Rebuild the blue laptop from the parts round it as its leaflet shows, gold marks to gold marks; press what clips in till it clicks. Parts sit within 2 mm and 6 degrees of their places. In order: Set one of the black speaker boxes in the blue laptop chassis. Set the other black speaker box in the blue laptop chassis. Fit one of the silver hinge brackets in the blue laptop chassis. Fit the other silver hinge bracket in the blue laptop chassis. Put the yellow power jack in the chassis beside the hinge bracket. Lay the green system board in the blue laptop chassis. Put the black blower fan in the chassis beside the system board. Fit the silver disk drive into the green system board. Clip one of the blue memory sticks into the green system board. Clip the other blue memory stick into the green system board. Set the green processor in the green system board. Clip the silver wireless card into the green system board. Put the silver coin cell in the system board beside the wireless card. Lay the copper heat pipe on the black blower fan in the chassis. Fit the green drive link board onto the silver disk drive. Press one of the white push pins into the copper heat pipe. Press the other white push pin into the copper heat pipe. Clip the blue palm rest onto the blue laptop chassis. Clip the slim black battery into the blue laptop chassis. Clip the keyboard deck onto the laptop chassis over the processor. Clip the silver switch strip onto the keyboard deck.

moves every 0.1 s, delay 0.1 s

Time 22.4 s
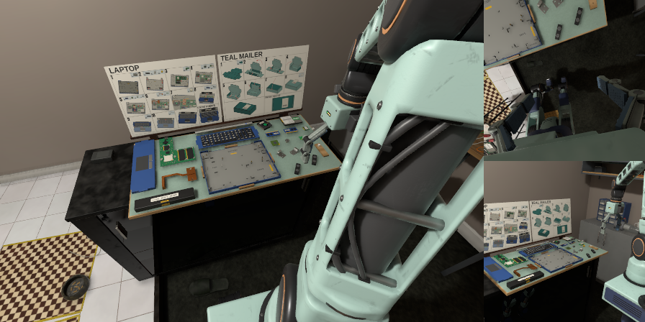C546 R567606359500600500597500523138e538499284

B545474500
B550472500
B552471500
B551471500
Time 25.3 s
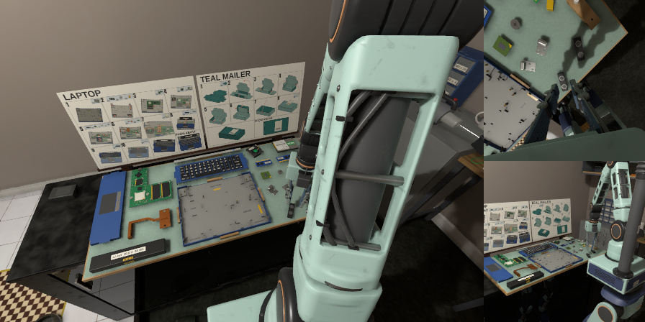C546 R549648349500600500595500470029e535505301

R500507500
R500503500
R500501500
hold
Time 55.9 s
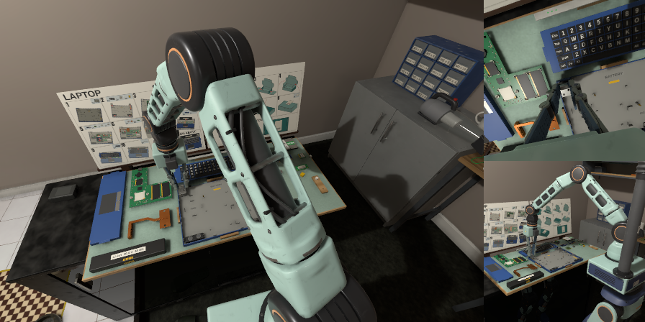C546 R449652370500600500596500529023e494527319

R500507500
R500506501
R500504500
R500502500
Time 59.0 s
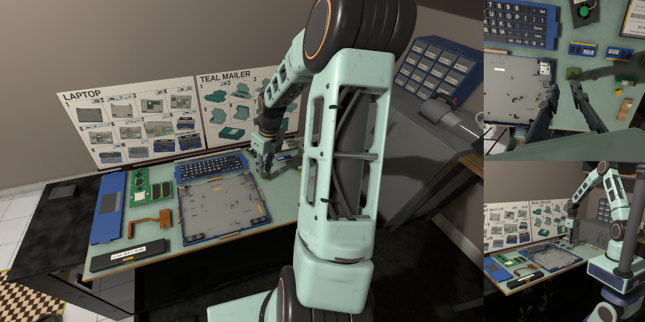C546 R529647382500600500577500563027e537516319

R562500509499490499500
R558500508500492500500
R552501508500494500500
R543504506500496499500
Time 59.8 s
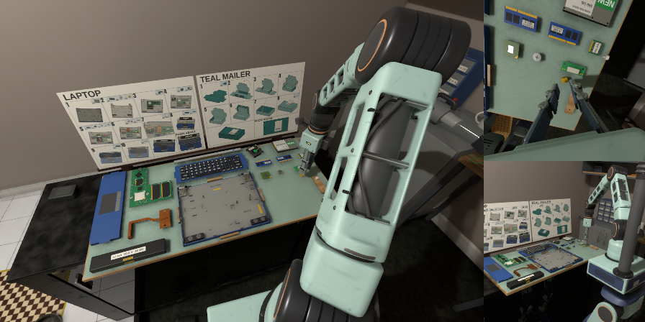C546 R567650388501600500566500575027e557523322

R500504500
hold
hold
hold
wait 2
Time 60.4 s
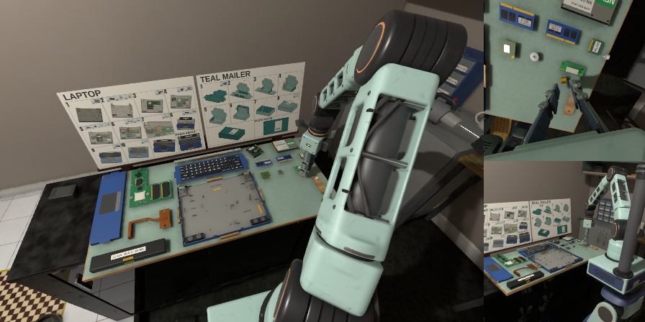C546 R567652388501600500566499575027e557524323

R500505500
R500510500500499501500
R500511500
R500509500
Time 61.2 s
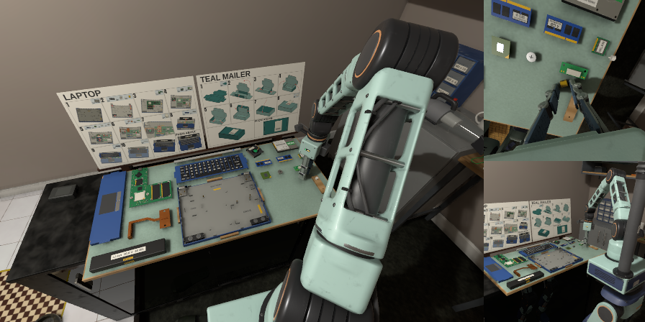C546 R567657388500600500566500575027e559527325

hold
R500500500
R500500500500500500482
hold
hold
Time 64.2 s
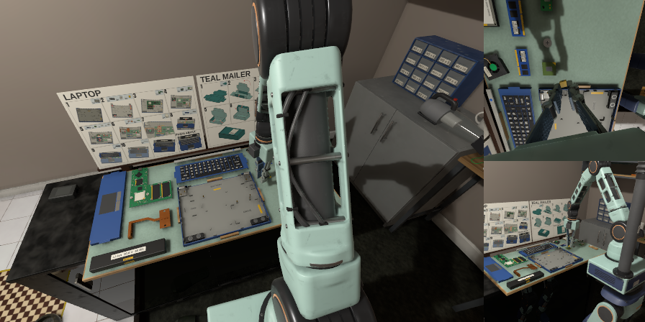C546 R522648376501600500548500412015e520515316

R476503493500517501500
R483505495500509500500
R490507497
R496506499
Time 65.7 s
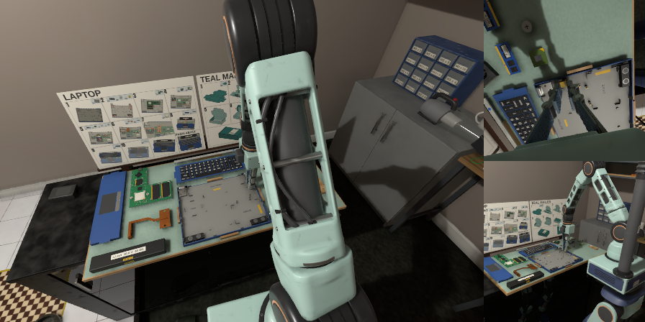C546 R513655374501600500528500404015e512517317

R500504500
hold
R500501500
hold
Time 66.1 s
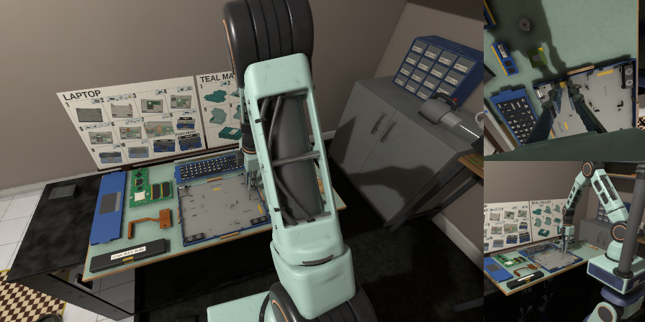C546 R513657374501600500528500404015e512518318

hold
R500501500500500500510
R500501500500500500508
hold
hold
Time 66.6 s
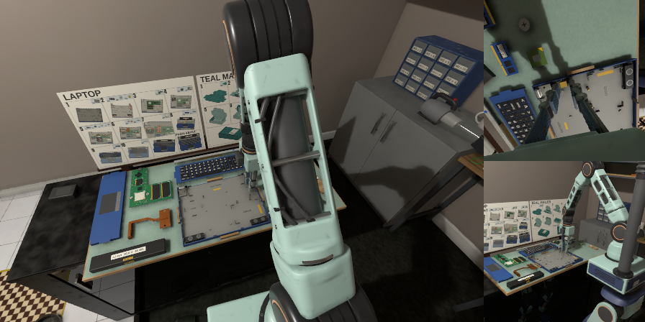C546 R513657374501600500528500404023e512518318

hold
hold
R500495500
R498490500
R490485499500497500500
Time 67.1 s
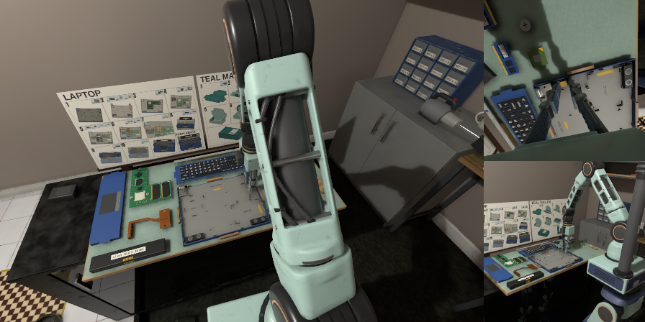C546 R513655374501600500528500404023e512518318

R480483499500492500540
R472486499500483500540
R468492498499473500540
R469496499499468500540
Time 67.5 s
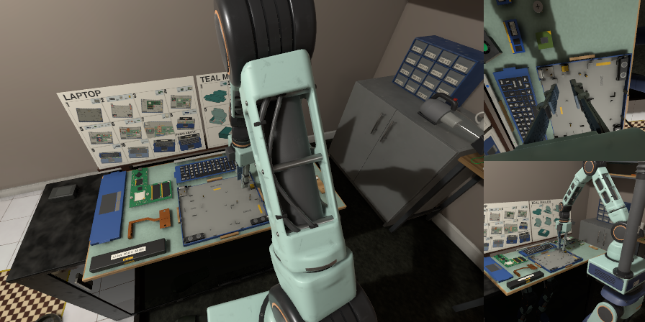C546 R504649373500600501546500411037e510515313

R471499498500467500540
R473499498500467500540
R474500498500467500529
R474500499500467501500
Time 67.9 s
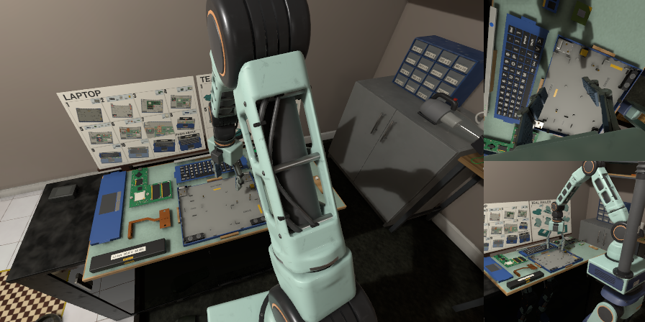C546 R491648372501600500583499444092e508516313

R474500499500467501500
R474500498500466500500
R473500498500466500500e501505507
R473500498499467500500e501506508
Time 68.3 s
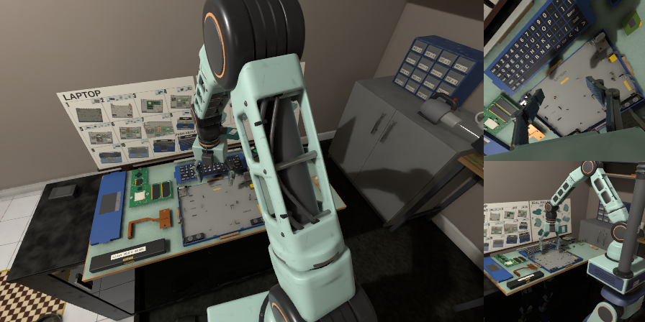C546 R480649372501600500600499492100e507517315

R474500499500467501500
R474500498500468501500
R474500499500467500500
R474500499500467500500
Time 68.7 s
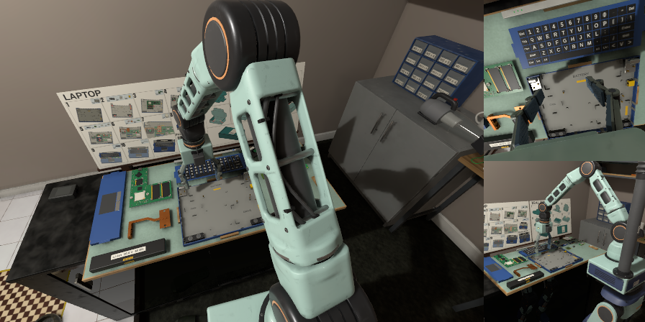C546 R468648371500600500591500541100e507520318

R474501498500467500500
R474500499500467501500
R473500498500467501500
R474500499500467500500
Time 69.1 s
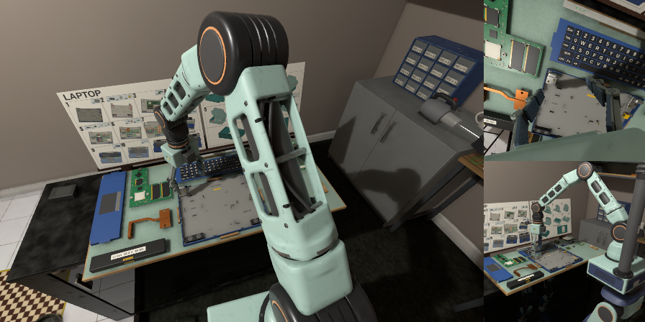C546 R457648370500600500560500580100e505523321

R474500498500466500500
R474500498500467500500
R473500498500467500500
R471500499500469501500
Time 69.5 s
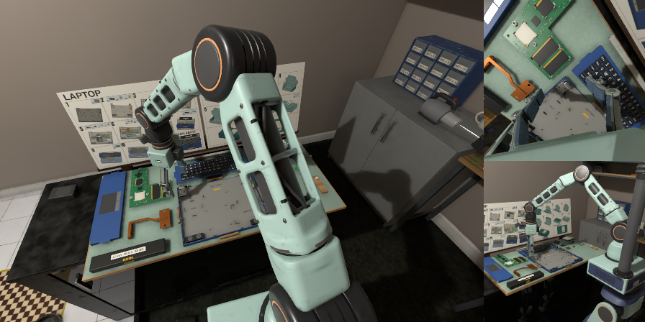C546 R445648369501600500513500599100e502528324

R471502499500472501500
R472505498500479500500
R473507498500486500500
R481509499500493501500
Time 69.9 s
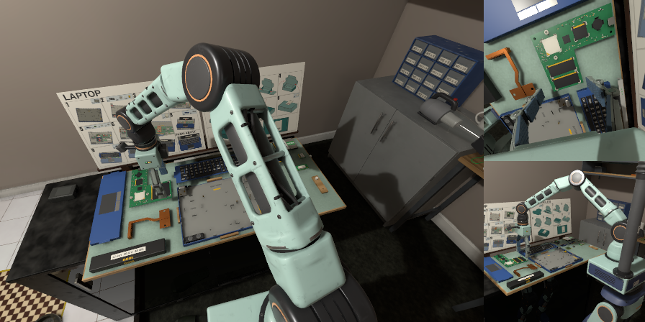C546 R433650369501600500475501597100e497535328

R492510500
R499507500
R500504500
hold
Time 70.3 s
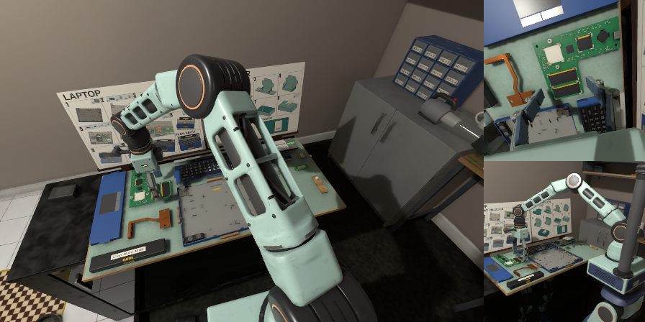C546 R429653369500600500472501596100e494539329

hold
hold
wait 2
R500504500
R500508500
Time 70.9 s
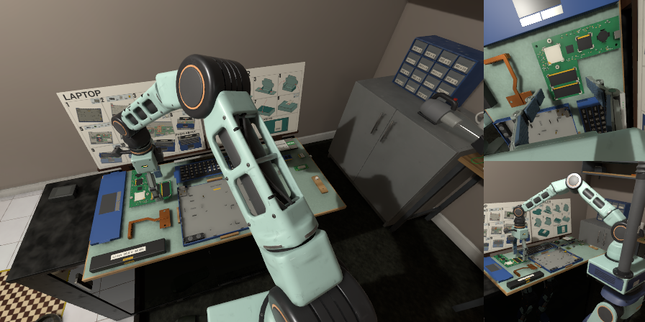C546 R429654369500600500472500596100e494539329

R500510500
R500509500
R500507500501500500500
R500504500
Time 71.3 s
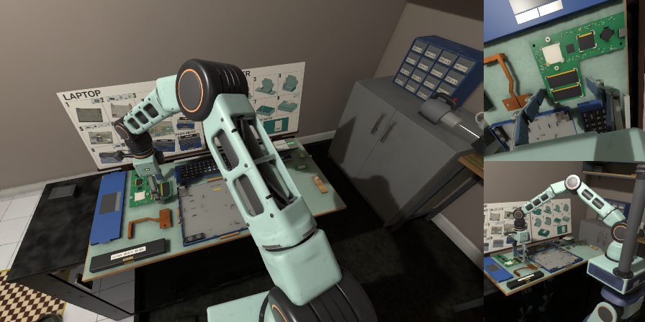C546 R430658369500600500472500596100e493541330

R500502500
hold
hold
hold
R500500500500500500479
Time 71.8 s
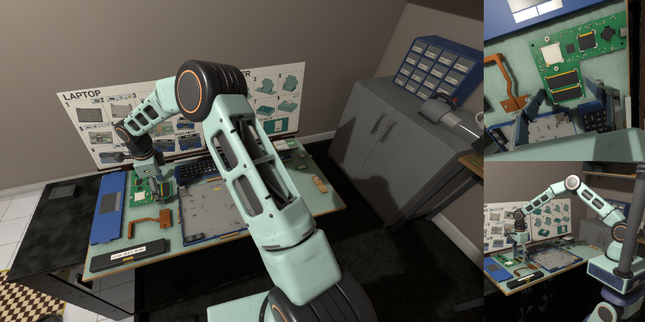C546 R430658369500600500472500596100e492541330

hold
hold
hold
hold
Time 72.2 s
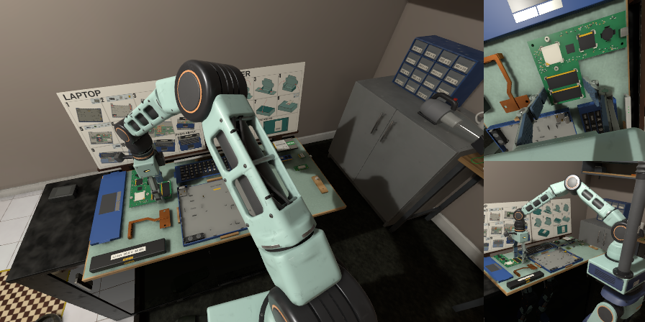C546 R429658369500600501472500596085e492541330

hold
R500498500
R500494500500500500490
R504487497500501500500
R512480494500504500500
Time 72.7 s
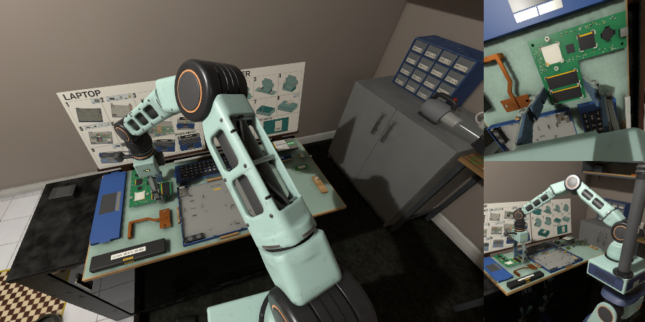C546 R430658369500600500472500596085e493540330

R522480489500512500500
R530486485500522500500
R535492483499529500500
R536496482499532500500
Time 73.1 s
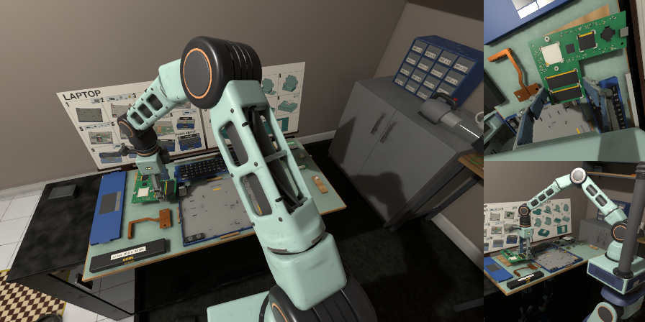C546 R438650364500600501490499599085e498530324

R535498483499532500500
R535499483500532500500
R534500483500532499500
R534500482499532499500
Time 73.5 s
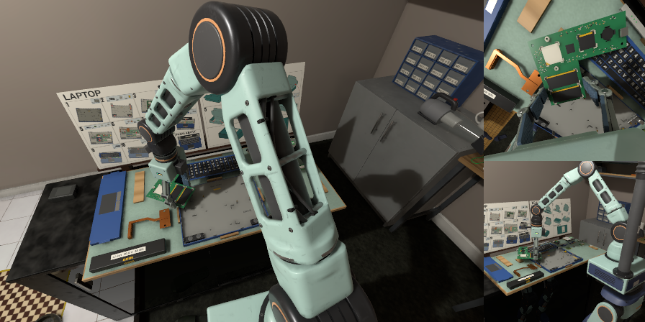C546 R454649357500600501538499593085e504519316

R534500483499532500500
R535499483500533500500
R534500483500531499500
R533501483500530499500
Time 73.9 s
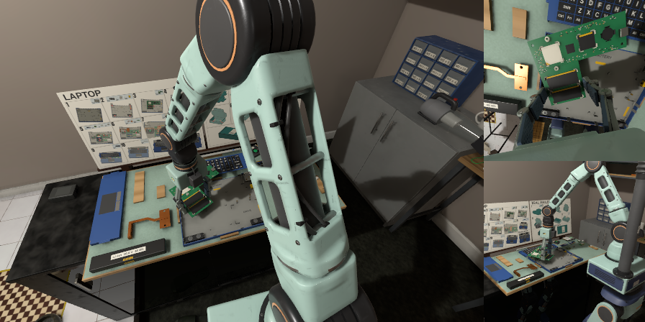C546 R469649349500600500577500563085e508512308

R531503485500525500500
R528506486500517500500
R521509490500509499500
R511510495
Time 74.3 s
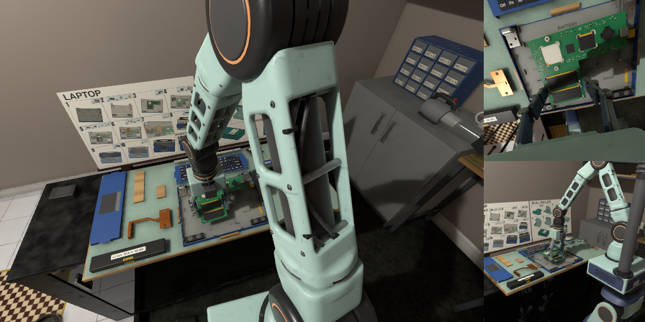C546 R482651343500600501595500531085e512508302

R504508498
R501505499
R500503500500500500500
hold
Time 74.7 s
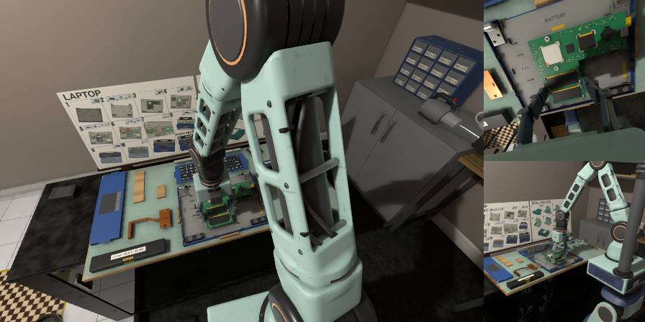C546 R485654341501600500596499528085e511509304

hold
hold
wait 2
R500503499
R500506499
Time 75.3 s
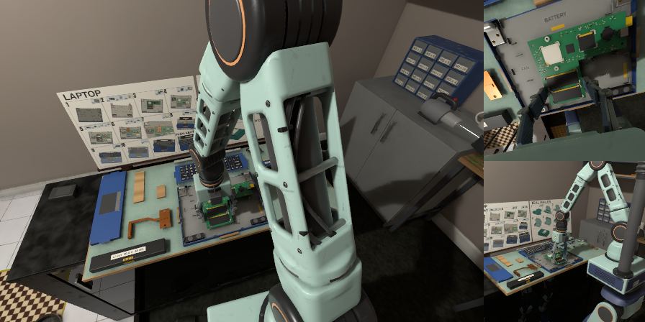C546 R485655341501600500596499528085e511509304

R500507499
R500506500500500501500
R500505500
R500503500
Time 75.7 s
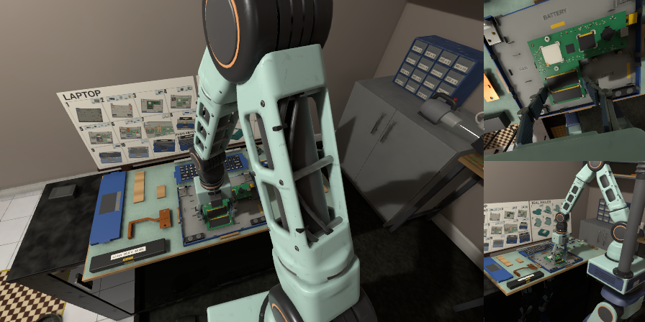C546 R485657341500600500596500528085e510511306

R500501500
hold
hold
R500500500500500500513
hold
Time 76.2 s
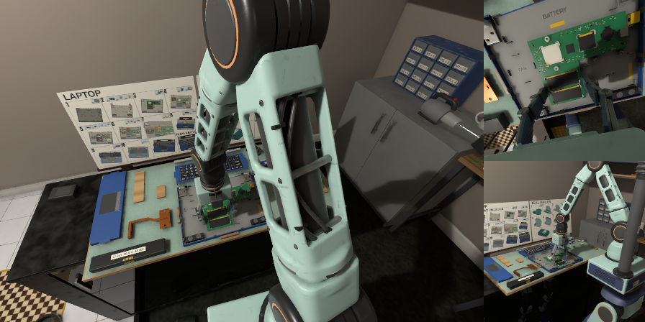C546 R485658341500600500596500528085e510511307

hold
hold
hold
hold
R500496500
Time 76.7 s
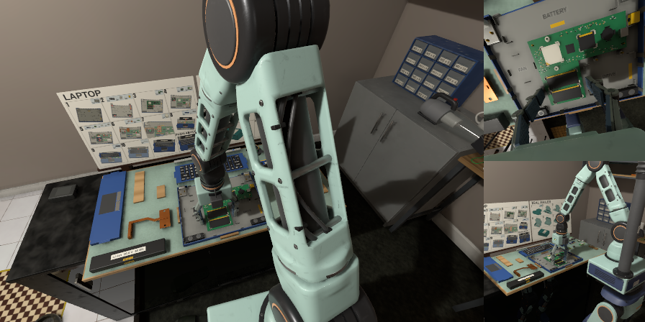C546 R485658341500600500596500528098e510511307

R501491501
R504484508500499500500
R508479518500499500470
R515481532500497500500
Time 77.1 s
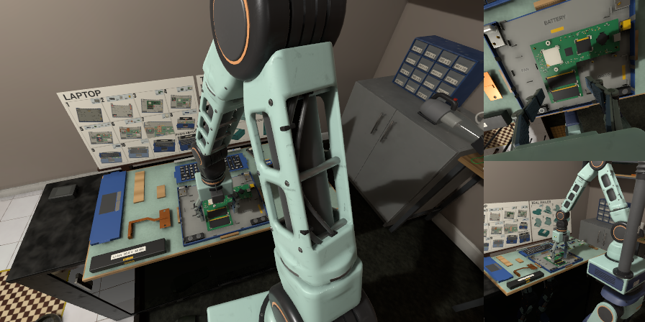C546 R487653343500600500596500529098e512509305

R520487544500495500500
R523493552500494500500
R524497554500493500500
R525500555500492499500
